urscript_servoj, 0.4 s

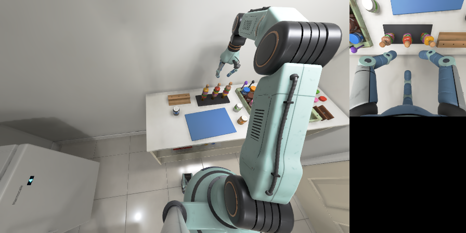R joints 7 41 65 1 69 -75, 616 -76 242, 0 0 -100, 37 93 0, 56, tips 0 -36 147, 31 18 146, -32 18 146. Torso joints 317. Base. Camera 35 211 731, 49 0 -87, 1 -100 0
servoj([0.1243, 0.7147, 1.1420, 0.0124, 1.2073, -1.3174])
rq_move(154)
set_thumb([0.000, -0.036, 0.147])
set_index([0.031, 0.018, 0.146])
set_middle([-0.032, 0.018, 0.146])
set_torso([0.317])
set_base([0.000, 0.000, 0.0000])

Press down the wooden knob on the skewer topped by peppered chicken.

halt
